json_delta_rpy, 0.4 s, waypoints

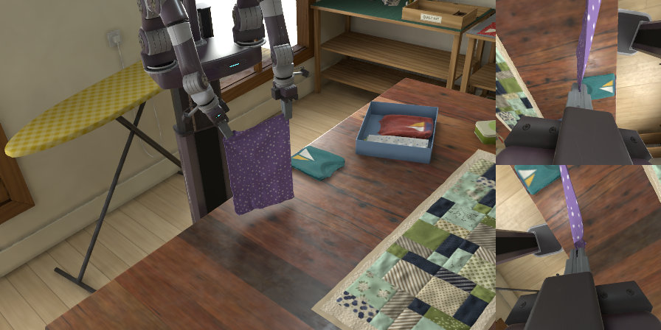R 443 -108 373, 4 37 -93, 100 -6 2, 2. L 455 119 374, 1 3 -100, -100 6 -1, 2. Base. Camera 1781 -642 1214, -76 34 -56, 46 89 -9

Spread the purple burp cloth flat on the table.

{"right": {"position": {"x": -29.3, "y": 2.1, "z": 6.4}, "rotation": {"roll": 0.0, "pitch": 0.2, "yaw": 0.0}, "grip": 0.00}, "left": {"position": {"x": -28.6, "y": 1.8, "z": 6.9}, "rotation": {"roll": 0.0, "pitch": 0.3, "yaw": 0.0}, "grip": 0.01}, "base": {"forward": 0.1, "left": -0.1, "turn_left": 0.0}}
